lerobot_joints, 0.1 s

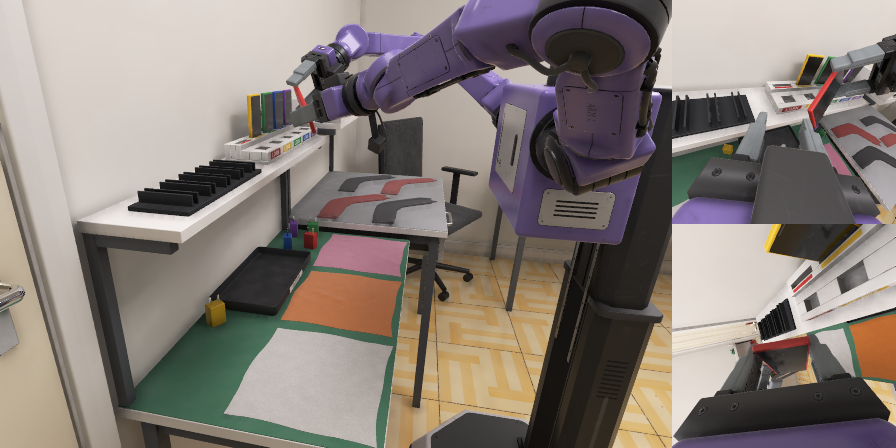R joints 134 46 62 100 125 42 47, 578 -63 1196, 44 71 -55, -11 -57 -82, 64. L joints 153 55 42 135 -130 -32 100, 517 89 1168, 80 -51 -32, -51 -85 9, 47. Torso joints 736. Base. Camera 310 873 1254, 18 -92 -35, -98 -19 2
{"right_j1.pos": 133.8, "right_j2.pos": 45.8, "right_j3.pos": 61.7, "right_j4.pos": 99.9, "right_j5.pos": 125.3, "right_j6.pos": 41.7, "right_j7.pos": 47.4, "right_grip.pos": 68, "left_j1.pos": 153.5, "left_j2.pos": 54.5, "left_j3.pos": 42.0, "left_j4.pos": 134.8, "left_j5.pos": -130.2, "left_j6.pos": -32.1, "left_j7.pos": 100.3, "left_grip.pos": 50, "t1.pos": 736.0, "forward.pos": 0.0, "left.pos": 0.0, "turn_left.pos": 0.0}

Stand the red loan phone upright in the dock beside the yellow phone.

{"right_j1.pos": 139.6, "right_j2.pos": 38.5, "right_j3.pos": 57.1, "right_j4.pos": 97.5, "right_j5.pos": 118.2, "right_j6.pos": 42.2, "right_j7.pos": 51.6, "right_grip.pos": 57, "left_j1.pos": 154.5, "left_j2.pos": 51.8, "left_j3.pos": 40.5, "left_j4.pos": 134.2, "left_j5.pos": -122.5, "left_j6.pos": -41.7, "left_j7.pos": 99.7, "left_grip.pos": 50, "t1.pos": 735.9, "forward.pos": 0.0, "left.pos": 0.0, "turn_left.pos": 0.0}
